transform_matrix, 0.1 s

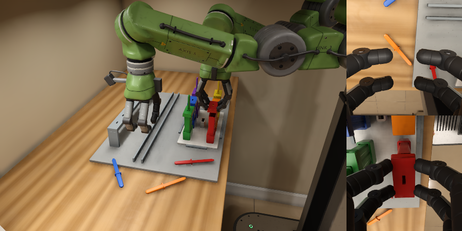R 360 76 150, 0 1 -100, -100 1 0, 22, tips 19 -19 146, 18 18 146, -18 19 146, -18 -19 146. L 513 299 179, 0 0 -100, -1 -100 0, 24, tips 18 20 131, 18 -20 130, -18 -20 130, -18 20 131. Base. Camera 297 865 549, 21 -85 -49, -97 -24 0
right matrix: -0.010 -1.000 -0.003 0.360 -1.000 0.010 0.005 0.076 -0.005 0.003 -1.000 0.150; gripper: 0.022; thumb: 0.019 -0.019 0.146; index: 0.018 0.018 0.146; middle: -0.018 0.019 0.146; ring: -0.018 -0.019 0.146
left matrix: 1.000 -0.008 -0.003 0.513 -0.008 -1.000 0.000 0.299 -0.003 0.000 -1.000 0.179; gripper: 0.024; thumb: 0.018 0.020 0.131; index: 0.018 -0.020 0.130; middle: -0.018 -0.020 0.130; ring: -0.018 0.020 0.131
base: 0.000 0.000 0.000

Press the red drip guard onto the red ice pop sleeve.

right matrix: -0.011 -1.000 -0.004 0.359 -1.000 0.011 0.017 0.077 -0.017 0.004 -1.000 0.136; gripper: 0.007; thumb: 0.019 0.002 0.137; index: 0.018 -0.013 0.131; middle: -0.018 -0.013 0.130; ring: -0.018 0.013 0.130
left matrix: 1.000 -0.008 -0.002 0.513 -0.008 -1.000 0.000 0.299 -0.002 0.000 -1.000 0.179; thumb: 0.018 0.019 0.131; index: 0.018 -0.021 0.130; middle: -0.018 -0.021 0.130; ring: -0.018 0.021 0.130
